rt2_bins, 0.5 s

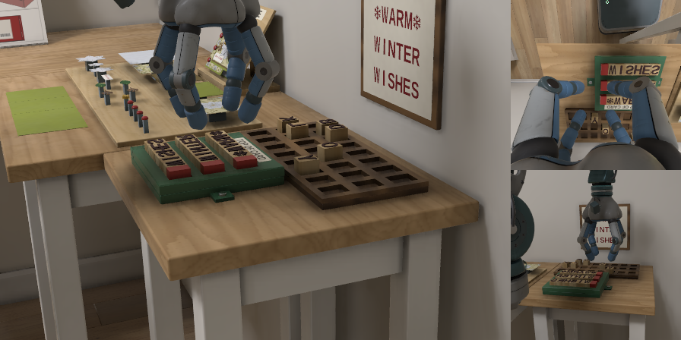R 473 -279 110, 0 0 -100, 76 65 0, 60, tips 0 -40 157, 39 0 158, 0 39 158, -40 0 157. Base. Camera 156 -1108 337, 38 87 -33, 91 -41 -4

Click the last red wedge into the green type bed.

0 174 109 162 128 128 128 156 128 128 128 128 128 128 128 128 128 128 128 128 128 128 128
